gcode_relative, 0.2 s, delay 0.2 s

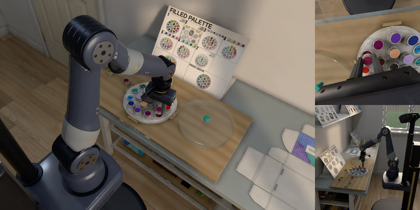R 421 -65 76, 0 0 -100, -17 99 0, 26. Base. Camera -134 -400 867, 55 34 -76, 58 -81 6

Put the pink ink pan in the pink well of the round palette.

G91 G1 X-0.3 Y-0.1 Z-0.7 A0.0 B0.0 C0.0 S0.1
